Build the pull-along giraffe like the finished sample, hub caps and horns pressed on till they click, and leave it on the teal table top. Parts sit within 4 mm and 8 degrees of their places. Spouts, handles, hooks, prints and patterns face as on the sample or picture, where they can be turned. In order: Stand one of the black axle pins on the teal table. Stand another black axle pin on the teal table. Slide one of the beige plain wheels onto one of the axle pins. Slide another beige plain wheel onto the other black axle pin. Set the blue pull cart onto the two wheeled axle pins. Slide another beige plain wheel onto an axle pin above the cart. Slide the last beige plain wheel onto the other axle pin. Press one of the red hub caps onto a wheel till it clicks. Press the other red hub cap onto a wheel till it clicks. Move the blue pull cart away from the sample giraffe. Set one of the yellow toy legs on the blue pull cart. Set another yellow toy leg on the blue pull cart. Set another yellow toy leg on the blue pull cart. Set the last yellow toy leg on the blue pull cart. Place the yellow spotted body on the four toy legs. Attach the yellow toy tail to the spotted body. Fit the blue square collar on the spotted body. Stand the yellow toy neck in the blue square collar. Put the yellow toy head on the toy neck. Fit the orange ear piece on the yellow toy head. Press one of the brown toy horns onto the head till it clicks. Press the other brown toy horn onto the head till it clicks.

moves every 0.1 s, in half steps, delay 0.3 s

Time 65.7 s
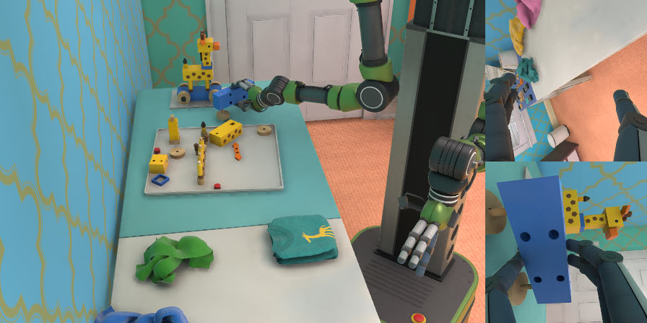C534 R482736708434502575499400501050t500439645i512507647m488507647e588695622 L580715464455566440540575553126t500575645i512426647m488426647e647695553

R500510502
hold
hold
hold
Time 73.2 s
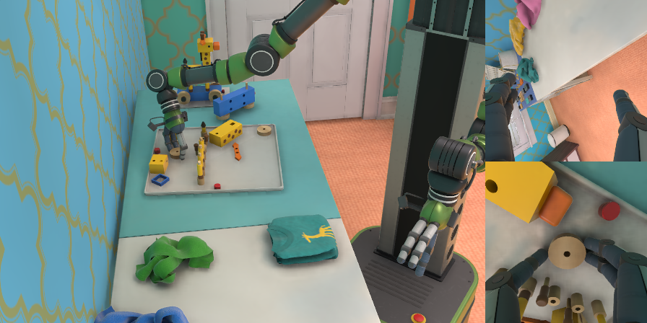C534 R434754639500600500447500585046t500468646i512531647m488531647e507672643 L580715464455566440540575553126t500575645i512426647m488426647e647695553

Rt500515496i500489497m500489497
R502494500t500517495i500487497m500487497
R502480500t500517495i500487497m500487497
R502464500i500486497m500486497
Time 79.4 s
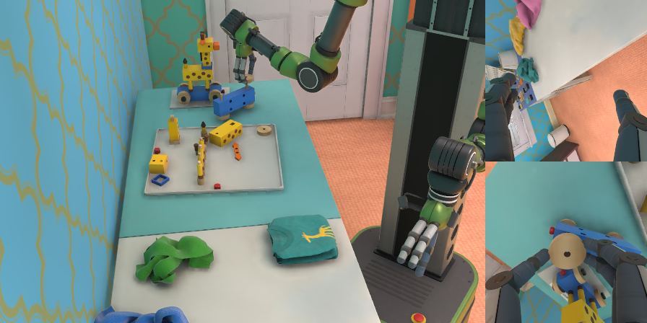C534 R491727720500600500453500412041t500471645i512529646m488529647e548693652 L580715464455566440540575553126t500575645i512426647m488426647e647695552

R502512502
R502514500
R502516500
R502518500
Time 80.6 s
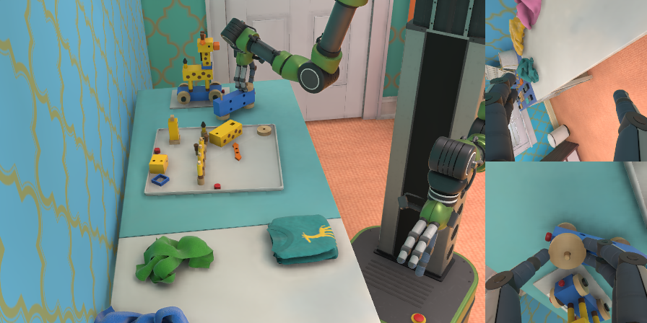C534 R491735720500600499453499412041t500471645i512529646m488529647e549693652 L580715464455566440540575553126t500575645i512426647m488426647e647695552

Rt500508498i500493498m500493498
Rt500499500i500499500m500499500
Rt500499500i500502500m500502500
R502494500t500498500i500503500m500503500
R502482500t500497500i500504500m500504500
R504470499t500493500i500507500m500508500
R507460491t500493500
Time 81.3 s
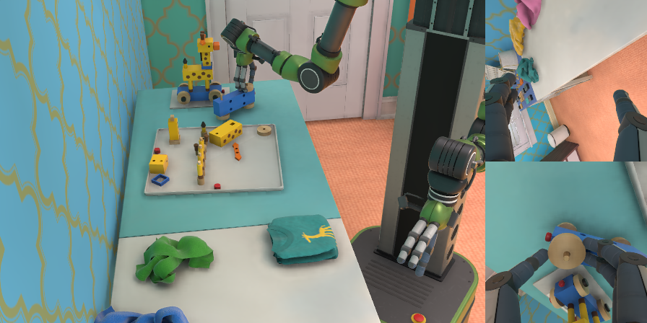C534 R491735720500600499453499412046t500468645i512531647m488531647e549693652 L580715464455566440540575553126t500575645i512426647m488426647e647695552

R511458478t500498500i500502500m500502500
R519466451
R529476421
R539488393500498500500
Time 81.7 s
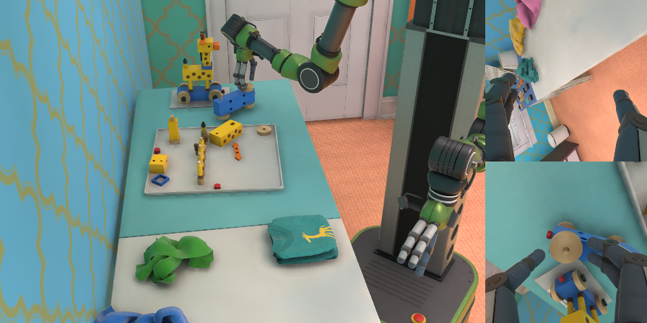C534 R492729718500600499453499412058t500462645i512537647m488537647e549693651 L580715464455566440540575553126t500575645i512426647m488426647e647695552

R544500378
R546514374
R546526374
R543538380
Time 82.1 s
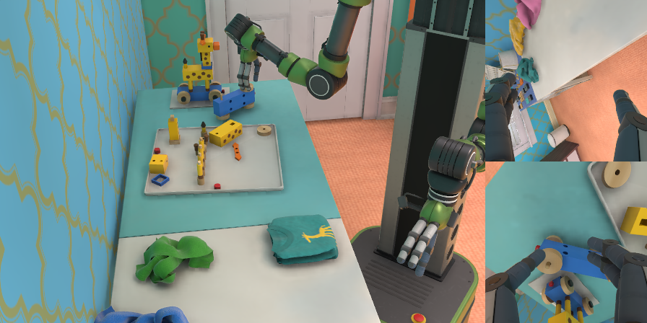C534 R498727700500600500454500411056t500463645i512537647m488536647e558696642 L580715464455566440540575553126t500575645i512426647m488426647e647695552

R539550393
R532560414
R523568438
R515566463
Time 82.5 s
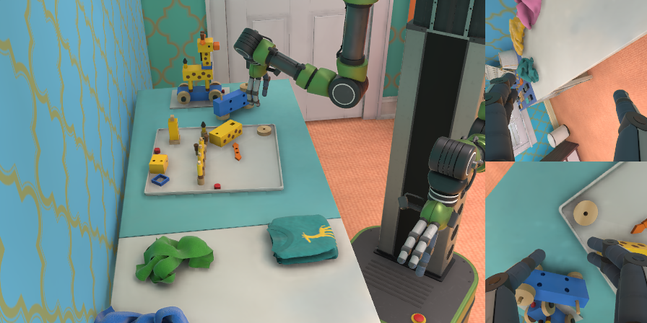C534 R504733681500600500454500411056t500463645i512537647m488536647e573697633 L580715464455566440540575553126t500575645i512426647m488426647e647695553

R508558483
R503538493500500500500
hold
hold
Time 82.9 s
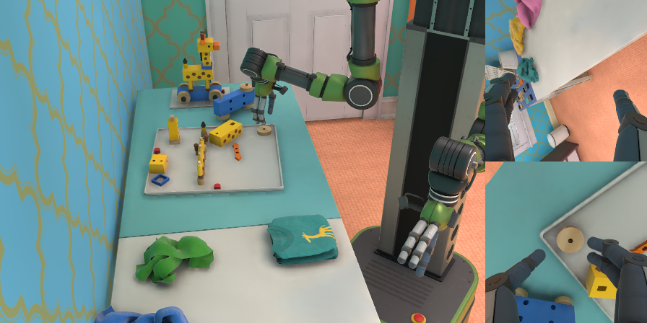C534 R507744673500600500454500411056t500463645i512537647m488536647e581697631 L580715464455566440540575553126t500575645i512426647m488426647e647695553

R502500502
hold
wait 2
R496506501
R492514499
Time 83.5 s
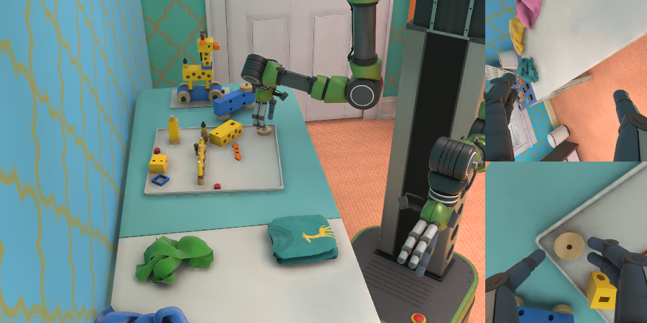C534 R507747673500600500454500411056t500463645i512537647m488536647e581696631 L580715464455566440540575553126t500575645i512426647m488426647e647695553

R492520499
R496522499
R500518500
R500514500
R499506496
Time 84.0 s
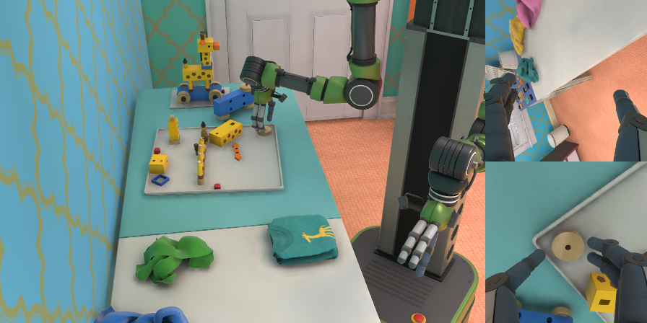C534 R506749672500600500454500411056t500463645i512537647m488536647e580697631 L580715464455566440540575553126t500575645i512426647m488426647e647695553

R497502492
R494500489
R494500487
R494500487
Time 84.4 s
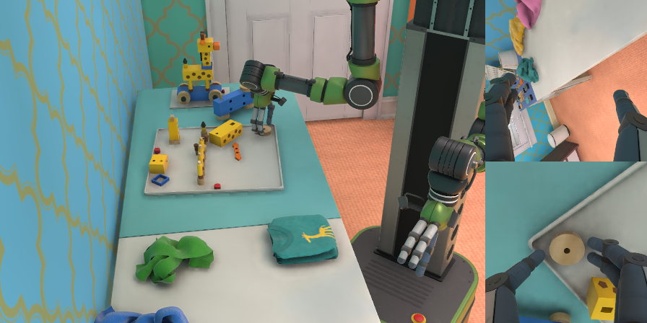C534 R506751672500600500454500411056t500463645i512537647m488536647e580697631 L580715464455566440540575553126t500575645i512426647m488426647e647695553

R497498490
R499494496
R503488504
hold
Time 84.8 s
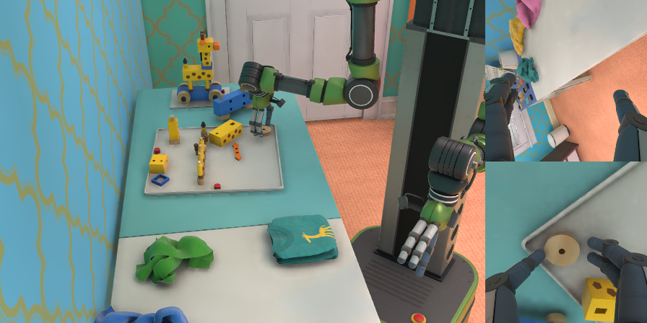C534 R505752670500600500454500411056t500463645i512537647m488536647e580697632 L580715464455566440540575553126t500575645i512426647m488426647e647695553

hold
hold
hold
R503498504500508500500
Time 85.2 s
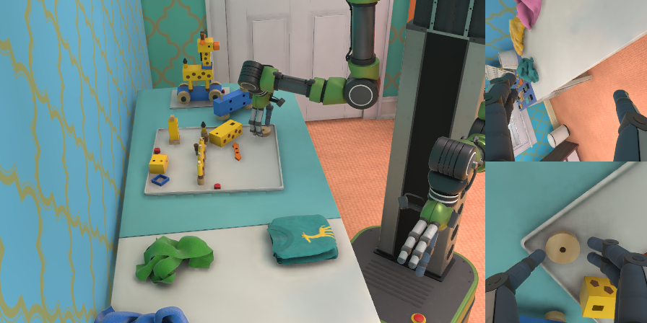C534 R505750670500600500454500411056t500463645i512537647m488536647e580697632 L580715464455566440540575553126t500575645i512426647m488426647e647695553

R505498505500516500500
R505498507500520500500
R505500507500520502500
R503508506500514502500
R503516504t500504501i500496500m500495500
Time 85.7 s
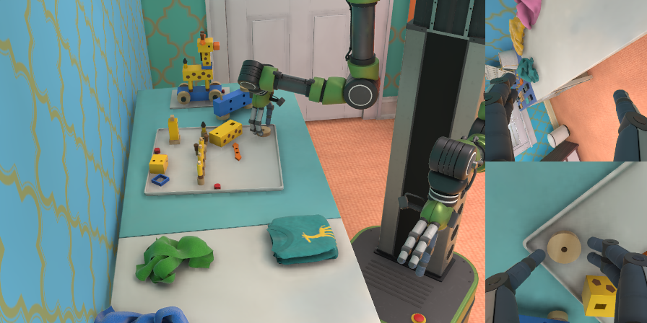C534 R505750670500600500448500415056t500463645i512537647m488536647e579697632 L580715464455566440540575553126t500575645i512426647m488426647e647695553

R502518502t500505501i500495500
R502514502t500505500i500495500m500495500
R502508502t500505500i500495500m500494500
Rt500505500i500495500m500494500
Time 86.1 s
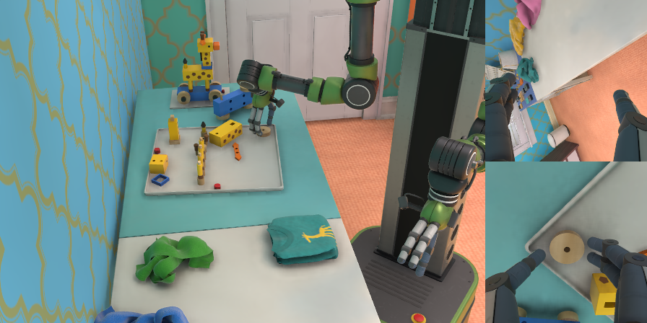C534 R505752671499600500442500418052t500465645i512535647m488534647e578697632 L580715464455566440540575553126t500575645i512426647m488426647e647695553

Rt500501500i500495500m500494500
R502500500t500504499i500497499m500497499
Rt500511497i500493498m500493498
Rt500518495i500490497m500489497
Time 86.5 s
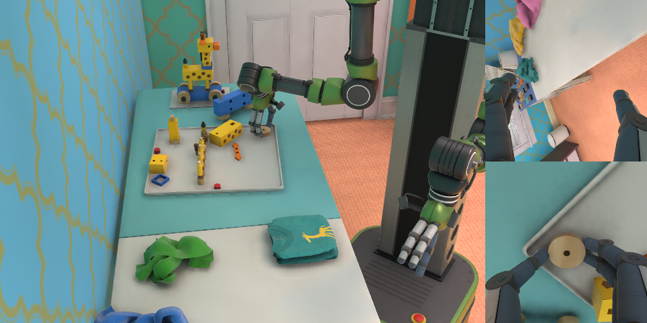C534 R505753671499600500442500418044t500468646i512530647m488529647e578697632 L580715464455566440540575553126t500575645i512426647m488426647e647695553

Ri500489498m500488497
R500498502t500517495i500487497m500487496
R500484502
R498468502
R491446509500494500500m500486497
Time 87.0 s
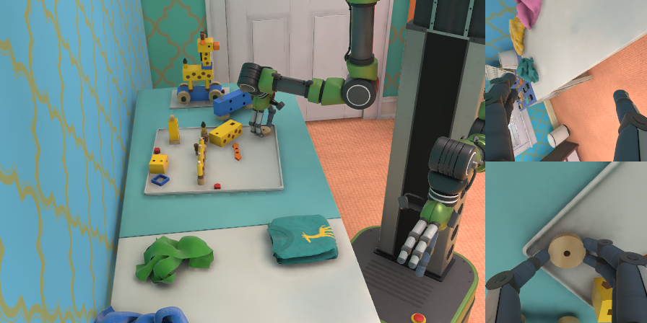C534 R505753671499600500442500418041t500471645i512529646m488529647e578697632 L580715464455566440540575553126t500575645i512426647m488426647e647695553

R482430517500488500500
R464422532500482498500
R448422544500478498500
R432428559500476500500
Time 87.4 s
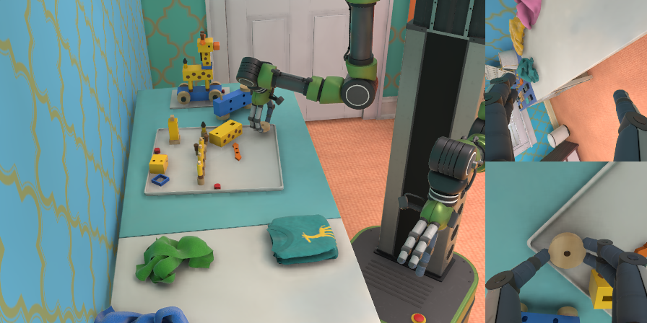C534 R503744673499600500446500416041t500471645i512529646m488529647e577697632 L580715464455566440540575553126t500575645i512426647m488426647e647695553

R421436568500474500500
R414444574500474500500
R408452576500474500500
R410462576500474500500
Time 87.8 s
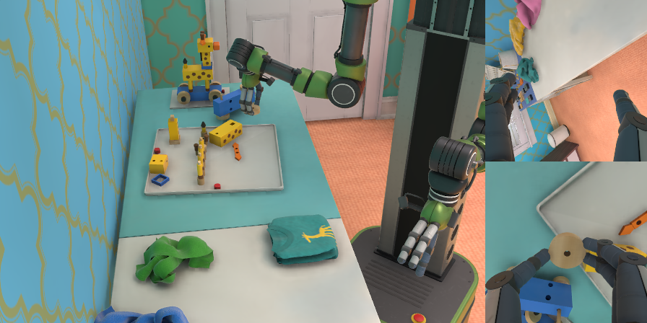C534 R493733681500600500457500410041t500471645i512529646m488529647e564697636 L580715464455566440540575553126t500575645i512426647m488426647e647695553

R414470574500476500500
R428480561500480502500
R444488547502486502500
R466498529
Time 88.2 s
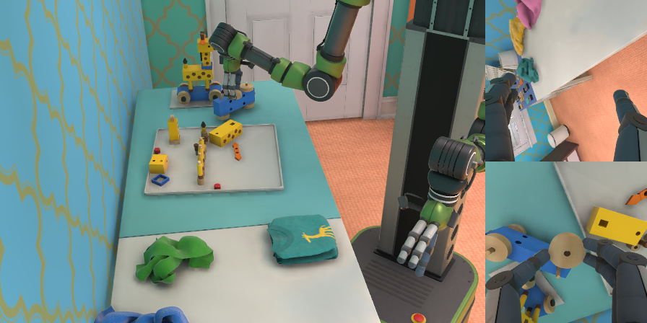C534 R477726694501600499472499404041t500471645i512529646m488529647e547694644 L580715464455566440540575553126t500575645i512426647m488426647e647695553

R482504517
R495508507
R500510502
hold
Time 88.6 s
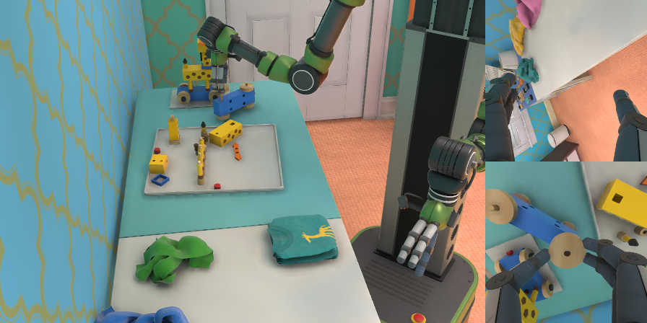C534 R469725701501600500478500403041t500471645i512529646m488529647e540691648 L580715464455566440540575553126t500575645i512426647m488426647e647695553

hold
hold
hold
R502502500498500500500
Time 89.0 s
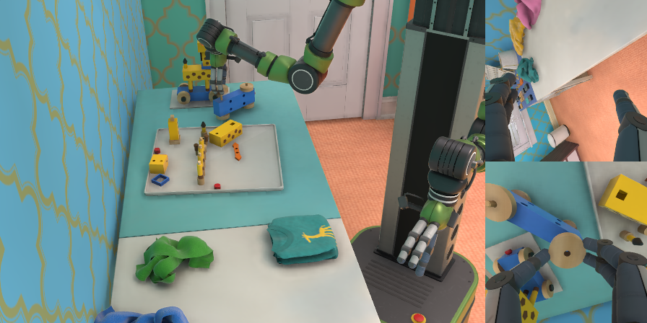C534 R469727701500600500478500403041t500471645i512529646m488529647e540691648 L580715464455566440540575553126t500575645i512426647m488426647e647695553

R502506500
R502510500
R502510502
R502510502
R502510500
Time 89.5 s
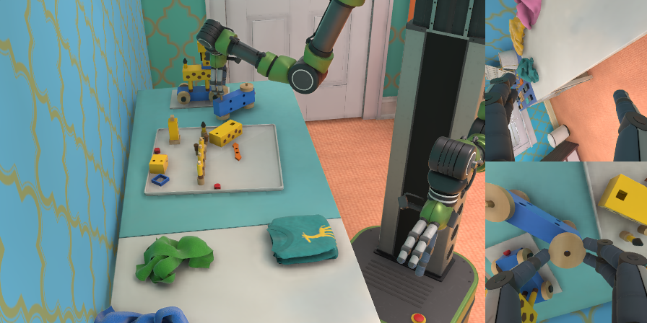C534 R469728701500600499478499403041t500471645i512529646m488529647e540691648 L580715464455566440540575553126t500575645i512426647m488426647e647695553

R502514500
R502516500
R502518500
R502518500
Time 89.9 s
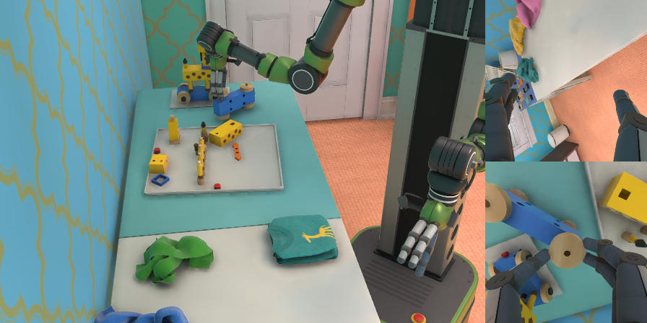C534 R468730701500600499478499403041t500471645i512529646m488529647e541692648 L580715464455566440540575553126t500575645i512426647m488426647e647695553

R502520500
R502518500
hold
R502504502
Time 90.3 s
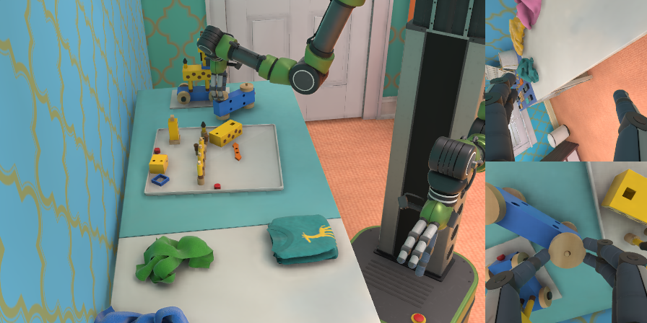C534 R468734701501600499478499403041t500471645i512529646m488529647e541692648 L580715464455566440540575553126t500575645i512426647m488426647e647695553

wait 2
Rt500508499i500493499m500493499
R504498499t500499500i500499500m500499500
Rt500499500i500501500m500501500
R504496499t500498500i500503500m500503500
R502484502t500497500i500504500m500504500
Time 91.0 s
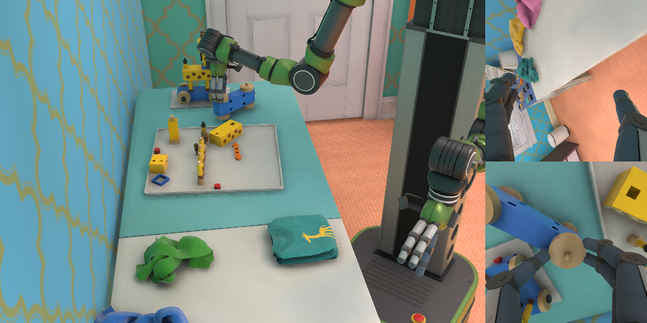C534 R468735701500600499478499403043t500469645i512530647m488529647e541692648 L580715464455566440540575553126t500575645i512426647m488426647e647695553

R502470502t500492500i500508500m500509500
R502456502i500506500m500507500
R502448498t500505500i500495500m500494500
R502452484t500512500i500488500m500488500
R503460463498498500500i500488500m500488500
